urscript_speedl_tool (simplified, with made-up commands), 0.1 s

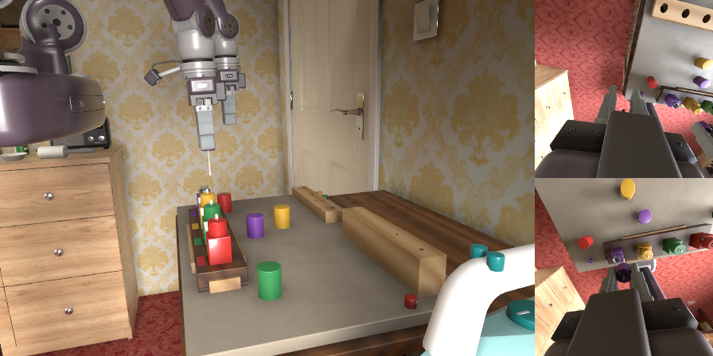R -124 91 748, 3 100 0, 25 -1 -97, 27. L -101 64 984, 1 100 1, 24 0 -97, 27. Base. Camera 291, -1 22 98, 100 4 0

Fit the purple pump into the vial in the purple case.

right: speedl(in_tool([-0.028, -0.035, 0.061, 0.00, 0.00, 0.00]), a=5)
right: rq_move(255)
left: speedl(in_tool([-0.001, -0.003, 0.001, 0.00, 0.00, 0.00]), a=5)
left: rq_move(182)
set_base([0.000, 0.000, 0.00])
